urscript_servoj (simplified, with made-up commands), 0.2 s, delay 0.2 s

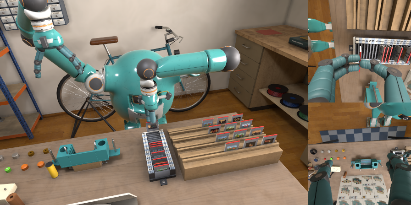R joints 45 143 22 93 -32 115 123, 311 -310 324, 0 0 -100, 0 100 0, 126, tips 0 -75 146, 12 74 147, -12 74 147. L joints 141 47 -79 106 -63 90 89, 407 -2 99, -1 0 -100, 100 -1 -1, 0, tips 0 8 129, 12 -7 130, -12 -7 130. Torso joints 352. Base. Camera 1010 -64 598, -83 11 -55, 17 98 -6
right: servoj([0.7911, 2.4887, 0.3853, 1.6201, -0.5510, 2.0062, 2.1530])
right: rq_move(0)
right: set_thumb([0.000, -0.075, 0.146])
right: set_index([0.012, 0.074, 0.147])
right: set_middle([-0.012, 0.074, 0.147])
left: servoj([2.4630, 0.8274, -1.3844, 1.8455, -1.1081, 1.5698, 1.5513])
left: rq_move(255)
left: set_thumb([0.000, 0.008, 0.129])
left: set_index([0.012, -0.007, 0.130])
left: set_middle([-0.012, -0.007, 0.130])
set_torso([0.352])
set_base([0.000, 0.000, 0.0000])

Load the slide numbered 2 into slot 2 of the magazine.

left: servoj([2.4465, 0.8290, -1.3913, 1.8634, -1.1274, 1.5506, 1.5583])
left: set_thumb([0.000, -0.003, 0.122])
left: set_index([0.012, 0.002, 0.125])
left: set_middle([-0.012, 0.003, 0.125])
set_base([0.000, 0.000, -0.0001])
